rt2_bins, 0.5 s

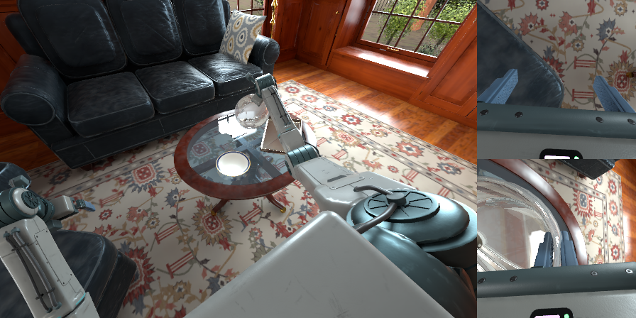R 795 -635 576, 58 -44 -69, 10 -80 60, 9. L 620 240 522, 42 0 -91, 0 -100 0, 110. Camera 122 -47 1047, 58 -38 -72, -55 -83 0

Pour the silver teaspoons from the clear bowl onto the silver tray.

0 93 50 147 61 113 139 255 128 128 128 128 128 128 0
